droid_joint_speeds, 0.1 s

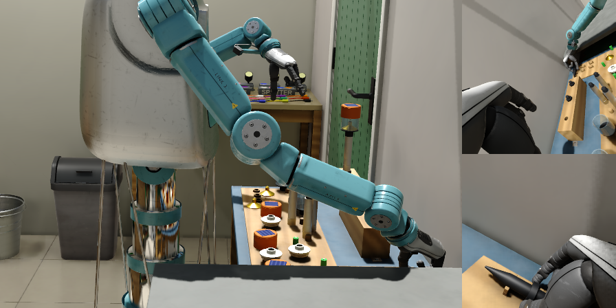R joints 36 20 -14 39 61 -39 -23, 570 -307 790, 0 34 -94, 100 0 0, 15, tips 15 25 125, 16 65 126, 6 44 74. L joints -12 44 25 130 85 -75 -33, 344 293 1063, 17 -20 -97, -60 75 -26, 72, tips 15 12 123, 15 -105 124, 6 -44 74. Torso joints 412. Base. Camera 133 -1652 1404, 3 97 -26, 100 -2 3

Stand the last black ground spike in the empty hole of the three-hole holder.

[0.00, 0.00, 0.00, 0.00, 0.00, 0.00, 0.00, 1.00, 0.004, 0.028, -0.010, 0.005, -0.024, -0.010, 0.000, 0.000, -0.010, 0.00, 0.00, 0.00, 0.00, 0.00, 0.00, 0.00, 0.25, 0.000, 0.000, 0.000, 0.000, 0.000, 0.000, 0.000, 0.000, 0.000, 0.000, 0.000, 0.000, 0.00]
